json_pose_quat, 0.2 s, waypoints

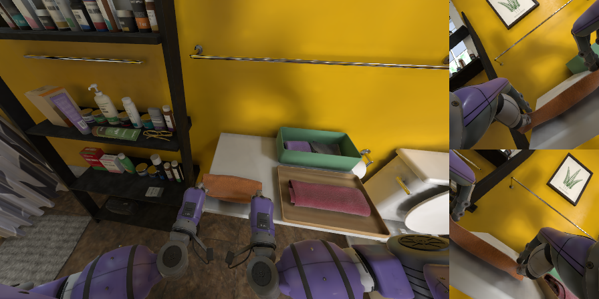R 437 -52 42, 73 0 -68, 68 0 73, 2, tips 15 35 125, 23 50 126, 6 52 124, -10 43 55. L 435 129 42, 73 1 -68, -68 0 -73, 0, tips 15 -36 125, 24 -51 126, 5 -52 124, -10 -43 56. Base. Head 9 45. Camera 174 13 534, 70 11 -70, 16 -99 0
{"right": {"position": [0.437, -0.052, 0.042], "rotation": [0.281, 0.648, 0.649, 0.283], "gripper": 0.002, "thumb": [0.015, 0.035, 0.125], "index": [0.023, 0.050, 0.126], "middle": [0.006, 0.052, 0.124], "ring": [-0.010, 0.043, 0.055]}, "left": {"position": [0.435, 0.129, 0.042], "rotation": [0.284, -0.650, 0.646, -0.282], "gripper": 0.000, "thumb": [0.015, -0.036, 0.125], "index": [0.024, -0.051, 0.126], "middle": [0.005, -0.052, 0.124], "ring": [-0.010, -0.043, 0.056]}, "base": [0.000, 0.000, 0.000], "head": [0.161, 0.779]}

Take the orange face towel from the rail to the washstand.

{"right": {"position": [0.420, -0.052, 0.033], "rotation": [0.284, 0.647, 0.648, 0.287], "gripper": 0.000, "thumb": [0.017, 0.057, 0.117], "index": [0.021, 0.041, 0.122], "middle": [0.006, 0.046, 0.121], "ring": [-0.011, 0.042, 0.056]}, "left": {"position": [0.418, 0.129, 0.033], "rotation": [0.288, -0.649, 0.645, -0.284], "thumb": [0.017, -0.056, 0.117], "index": [0.021, -0.042, 0.122], "middle": [0.005, -0.044, 0.121], "ring": [-0.010, -0.042, 0.056]}, "head": [0.163, 0.779]}
